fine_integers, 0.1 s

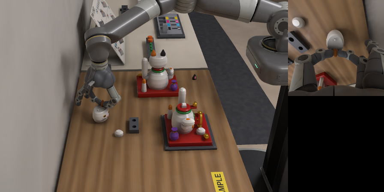R 761 117 57, 1 -4 -100, 86 -52 3, 8, tips 0 -18 157, 30 95 176, 0 13 159, -30 95 176. Base. Camera 647 1365 904, -3 -84 -54, -100 4 0
76125,11693,5736,27020,15273,-219,822,0,-1822,15711,3034,9504,17594,0,1329,15948,-3035,9544,17643,0,0,0

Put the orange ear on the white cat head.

76112,11599,6119,27026,15286,-295,839,0,-2022,15711,3034,9601,17554,0,1429,15948,-3034,9581,17581,3,0,1
